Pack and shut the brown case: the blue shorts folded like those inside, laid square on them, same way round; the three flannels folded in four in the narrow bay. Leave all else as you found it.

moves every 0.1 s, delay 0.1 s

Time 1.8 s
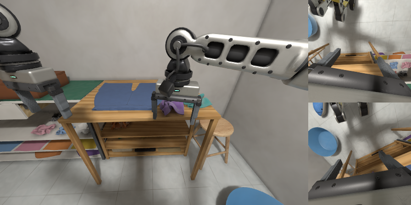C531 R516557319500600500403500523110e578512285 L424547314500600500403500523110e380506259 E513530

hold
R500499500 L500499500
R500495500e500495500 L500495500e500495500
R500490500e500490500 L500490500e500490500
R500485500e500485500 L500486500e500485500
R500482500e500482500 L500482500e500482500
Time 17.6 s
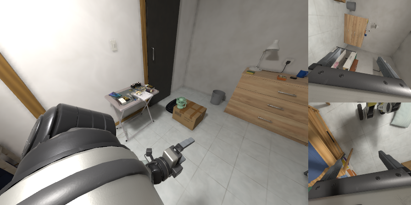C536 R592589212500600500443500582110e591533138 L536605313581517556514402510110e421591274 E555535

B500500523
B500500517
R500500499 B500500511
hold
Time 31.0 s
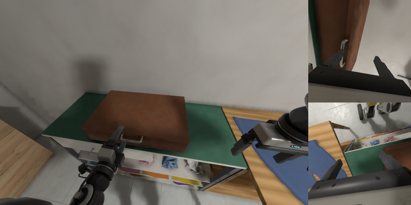C543 R578586283500600500402500518110e629531232 L466603312516518597504402518090e415586201 E510542

L502521499501506499480
L503525498501507499500
L504524498501508499480
L509522498500510500500
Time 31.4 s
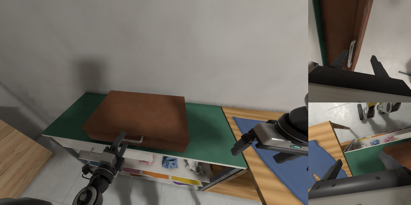C543 R578586283500600500402500518110e629531232 L467612311524516596504401516068e416586200 E510542

L514518500499511500488
L513512508499507500500
L511506514500503500500
L507502510
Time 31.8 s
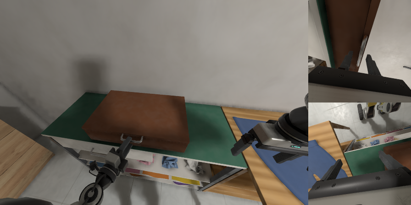C543 R578586283500600500402500518110e629531232 L472618314536517592506401516040e412588206 E510542

hold
hold
hold
L500500501499500498495
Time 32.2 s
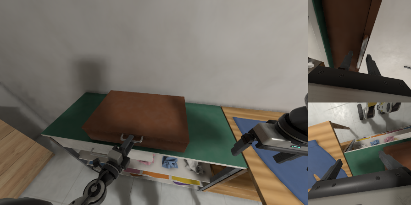C543 R578586283500600500402500518110e629531232 L474618315536517592506401516040e415590207 E510542

L500500502499500496500
L500500501
hold
hold
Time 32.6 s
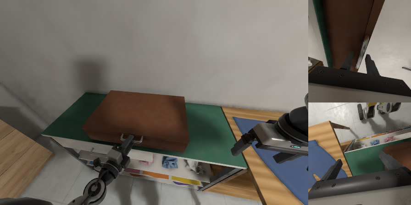C543 R578586283500600500402500518110e629531232 L474618316537516592502401516035e414591208 E510542

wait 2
L500500500500500500496
hold
L500500500500500500496
L500500500500500500496
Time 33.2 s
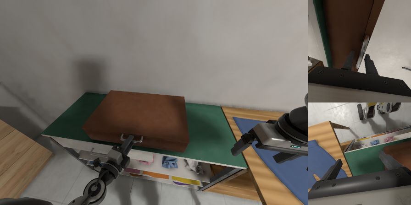C543 R578586283500600500402500518110e629531232 L474618316537516592502401516030e414590208 E510542

L500500500500500500496
L500500500500500500496
L500500500500500500496
L500500500500500500496
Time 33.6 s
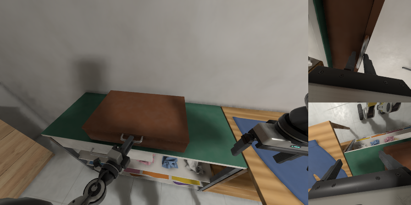C543 R578586283500600500402500518110e629531232 L474618316537516592502401516023e414590208 E510542

L500500500500500500496
L500500500500500500496
L500500500500500500496
L500500500500500500496
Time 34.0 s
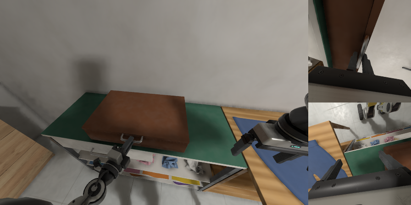C543 R578586283500600500402500518110e629531232 L474618316537516592502401516014e414590208 E510542

hold
L500501500499500500497
hold
L500502500500499500497
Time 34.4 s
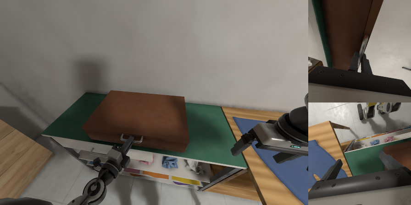C543 R578586283500600500402500518110e629531232 L474618316537516592502401516010e415591208 E510542

hold
hold
L500497500500500500500
L500492500502500499500
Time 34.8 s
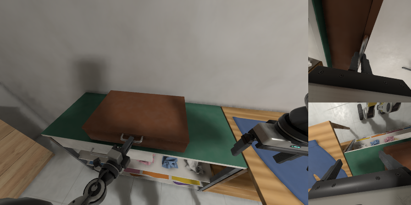C543 R578586283500600500402500518110e629531232 L474618316536516592502401516010e415591208 E510542

L500485501504500499500
L500480501505500499506
L501475502506500499500
L501471504508500498500
